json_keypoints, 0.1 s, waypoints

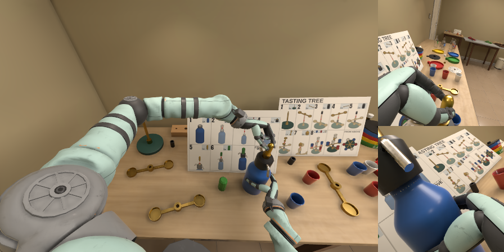R 498 16 92, 44 87 -24, 89 -45 -1, 76, tips 14 -4 104, 19 85 104, 5 85 105. L 497 19 273, -43 -71 -56, -86 51 0, 5, tips 13 -26 104, 13 -51 105, 5 -38 53. Base. Head 34 38. Camera 96 49 646, 61 44 -66, 56 -83 -4
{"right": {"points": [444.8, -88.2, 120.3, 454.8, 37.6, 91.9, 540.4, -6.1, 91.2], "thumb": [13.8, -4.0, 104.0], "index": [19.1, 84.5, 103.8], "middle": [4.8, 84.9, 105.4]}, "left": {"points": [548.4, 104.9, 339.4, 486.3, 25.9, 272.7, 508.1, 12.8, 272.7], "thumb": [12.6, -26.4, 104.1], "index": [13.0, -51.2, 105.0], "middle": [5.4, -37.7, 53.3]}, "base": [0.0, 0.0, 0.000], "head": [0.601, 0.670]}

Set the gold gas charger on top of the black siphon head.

{"right": {"points": [443.8, -88.0, 119.0, 461.3, 34.1, 90.3, 533.4, -3.2, 90.7], "thumb": [11.5, 44.6, 97.0], "index": [17.2, 55.8, 104.5], "middle": [4.5, 60.4, 103.0]}, "left": {"points": [548.6, 104.9, 338.8, 488.8, 24.6, 272.0, 505.9, 14.3, 272.0], "thumb": [13.6, -38.6, 100.8], "index": [14.8, -39.4, 100.6], "middle": [5.4, -37.8, 53.2]}, "head": [0.597, 0.670]}
